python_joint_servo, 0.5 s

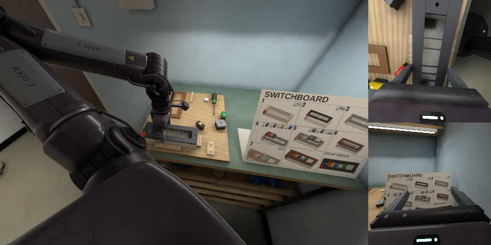R joints 14 26 19 142 -67 -29 -109, 496 -158 1146, 87 49 -7, 50 -86 11, 110. L joints 29 129 -30 142 -65 23 -100, 261 385 940, -1 0 -100, -74 -67 0, 89. Torso joints 655. Base. Head 50 47. Camera 104 62 1365, 43 53 -73, 77 -64 0
right.servo_j([0.248, 0.462, 0.332, 2.487, -1.173, -0.513, -1.909])
right.gripper.move(0.110)
left.servo_j([0.501, 2.251, -0.528, 2.483, -1.138, 0.405, -1.752])
left.gripper.move(0.089)
torso.move(0.655)
base.move(0.000, 0.000, 0.000)
head.move(0.881, 0.820)

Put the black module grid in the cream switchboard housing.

right.servo_j([0.248, 0.463, 0.333, 2.487, -1.174, -0.512, -1.909])
left.servo_j([0.483, 2.231, -0.548, 2.482, -1.125, 0.367, -1.750])
left.gripper.move(0.104)
